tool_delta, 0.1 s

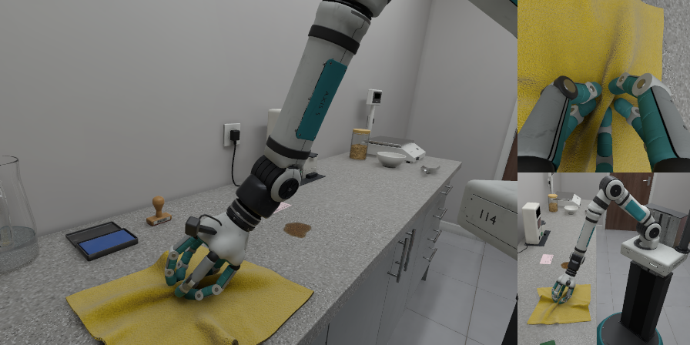R -115 336 436, -61 78 -16, -1 19 98, 22, tips 0 -18 147, 22 -7 147, 12 17 147, -9 15 146, -16 -7 146. Camera 359, 1 27 96, 100 -5 0

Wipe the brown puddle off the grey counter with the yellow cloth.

R496501500500500500492t500505500i494502500m497496500r501496501l502503501
